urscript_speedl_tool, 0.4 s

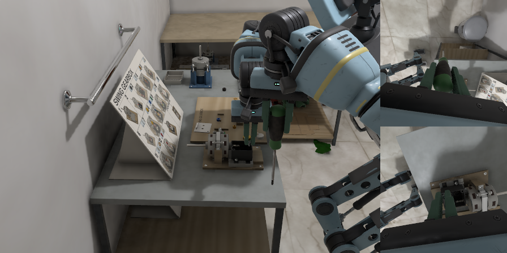R 154 614 949, 0 100 0, -100 0 7, 8. L 169 420 703, 1 100 -1, -96 1 28, 33. Base. Camera 721, -2 51 86, 100 3 0

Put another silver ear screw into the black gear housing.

speedl(in_tool([0.005, -0.002, 0.104, 0.00, 0.00, 0.00]), a=5) # right
rq_move(255) # right
speedl(in_tool([0.000, 0.000, 0.000, 0.00, 0.00, 0.00]), a=5) # left
rq_move(255) # left
set_base([0.000, 0.000, 0.000])
